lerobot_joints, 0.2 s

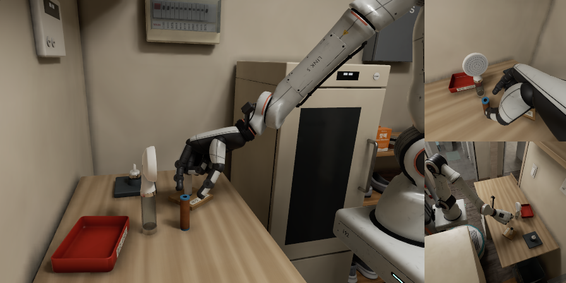R joints 39 3 137 99 28 -88, 550 -201 104, 42 38 -82, 72 -69 5, 26, tips 21 31 177, 23 97 178, 9 61 95, -14 58 85, -31 56 76. Torso joints 510. Base. Camera 653 449 419, -22 -93 -28, -97 23 3
{"j1.pos": 38.6, "j2.pos": 2.9, "j3.pos": 137.1, "j4.pos": 98.8, "j5.pos": 27.7, "j6.pos": -87.7, "grip.pos": 19, "thumb_x.pos": 21.5, "thumb_y.pos": 31.1, "thumb_z.pos": 176.9, "index_x.pos": 23.0, "index_y.pos": 96.5, "index_z.pos": 178.5, "middle_x.pos": 9.4, "middle_y.pos": 61.0, "middle_z.pos": 95.1, "ring_x.pos": -13.9, "ring_y.pos": 57.7, "ring_z.pos": 84.5, "little_x.pos": -30.7, "little_y.pos": 55.7, "little_z.pos": 76.4, "t1.pos": 510.3, "forward.pos": 0.0, "left.pos": 0.0, "turn_left.pos": 0.0}

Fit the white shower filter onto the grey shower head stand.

{"j1.pos": 43.0, "j2.pos": -0.6, "j3.pos": 136.6, "j4.pos": 88.8, "j5.pos": 27.5, "j6.pos": -77.4, "grip.pos": 18, "thumb_x.pos": 21.5, "thumb_y.pos": 34.1, "thumb_z.pos": 176.9, "index_x.pos": 21.8, "index_y.pos": 98.6, "index_z.pos": 178.5, "middle_x.pos": 8.4, "middle_y.pos": 61.1, "middle_z.pos": 104.1, "ring_x.pos": -14.1, "ring_y.pos": 57.8, "ring_z.pos": 86.9, "little_x.pos": -30.3, "little_y.pos": 56.0, "little_z.pos": 79.4, "t1.pos": 510.3, "forward.pos": -0.1, "left.pos": 0.1, "turn_left.pos": 0.0}
